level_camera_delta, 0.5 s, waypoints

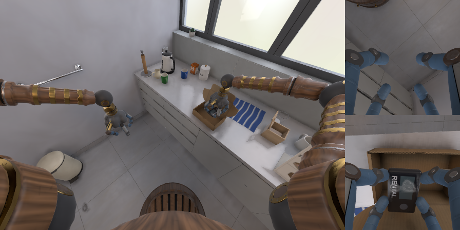R 328 696 581, 0 100 0, 8 0 100, 70, tips 0 -46 177, 46 10 177, 6 44 176, -43 -9 176. L -335 671 406, 0 100 -1, -70 -1 -71, 76, tips 0 48 179, 47 0 179, 0 -48 179, -48 0 179. Base. Head 0 52. Camera 829, 0 79 62, 100 0 0

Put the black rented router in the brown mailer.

R506560506500501500484t502520492i469471485m475473487r526528488 L500500500500500500501t500500500i500500500m500500500r500500500 B500500500
